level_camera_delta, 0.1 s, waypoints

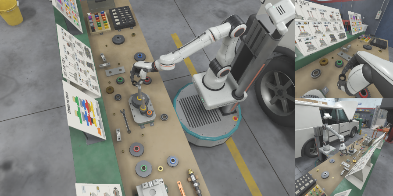R -73 1182 848, -37 88 -29, -62 0 79, 12, tips 22 42 176, 22 90 178, 9 61 94, -14 58 84, -30 57 76. Base. Camera 2060, 1 85 52, 100 -1 0

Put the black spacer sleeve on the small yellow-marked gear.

R545430442500513500488t502514497i502487496m500502495r499501497l500501497 B500500500
